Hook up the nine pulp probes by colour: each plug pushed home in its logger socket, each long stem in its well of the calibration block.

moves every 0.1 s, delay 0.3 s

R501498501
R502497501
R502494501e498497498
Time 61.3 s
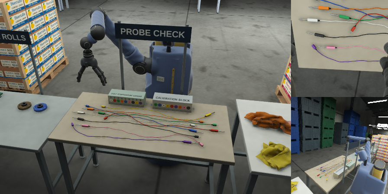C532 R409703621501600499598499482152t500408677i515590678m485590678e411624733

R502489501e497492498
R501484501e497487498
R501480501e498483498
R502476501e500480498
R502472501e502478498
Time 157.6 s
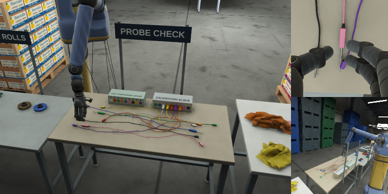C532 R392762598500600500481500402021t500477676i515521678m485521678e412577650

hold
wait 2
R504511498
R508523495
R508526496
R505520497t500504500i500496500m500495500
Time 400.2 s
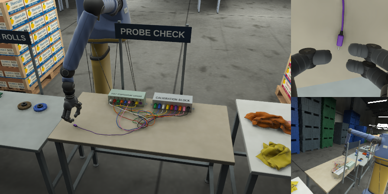C532 R375766598497600502453500412024t500476658i515523660m485522660e424584634

R508524495500508500500
R505521497500505500500t500503500i500496500m500496500
R502518500t500504500m500495500
R501514501t500504500i500496500m500495500
R500508502t500504500i500495500m500495500
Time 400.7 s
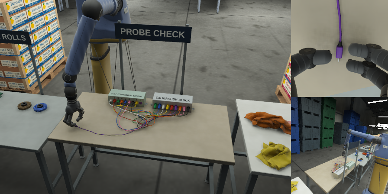C532 R379776596497600503445501417023t500476658i515522660m485522660e420591633

R500501501499500500500t500503500m500495500
Rt500503500i500496500m500495500
Rt500503500i500495500m500495500
Rt500504500m500495500
Rt500499500i500495501m500500499
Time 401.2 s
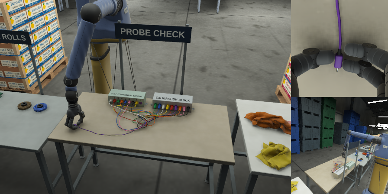C532 R379780596497600502444500417011t500482659i515516660m485514660e419595633

Ri500495500
Ri500495500
Ri500494500
Ri500495500
R500497501t500506497i500497497m500496498
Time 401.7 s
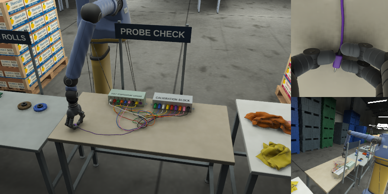C532 R379780596497600502444500417008t500481659i515510660m485514660e419595633

R500487501500501500500t500514492i500491493m500490495
R502474500500503500500t500521488i500486490m500484492
R507461497499507500500t500521487i500484489m500484491
R513453495499512500500m500483491
R516449493500515499500t500521487i500483489
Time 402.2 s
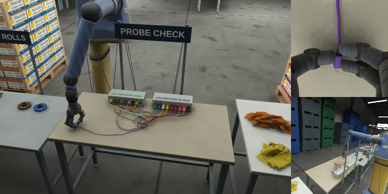C532 R380775595497600502443500418004t500483658i515508660m485513659e421590633

R516448493500516499500e504462511
R516448493500516499500e503463512
R517449492499515499500
R516449493499515499500
R516449493500515499500
